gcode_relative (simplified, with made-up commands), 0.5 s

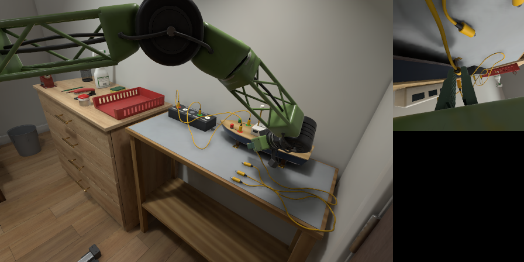R 1086 -124 913, 5 76 -64, -100 6 -1, 12. Base. Camera 550 -621 1345, 43 77 -48, 88 -46 6

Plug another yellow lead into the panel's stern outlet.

G91 G1 X-35.8 Y56.1 Z72.2 A-13.0 B-12.9 C9.4 S0.0
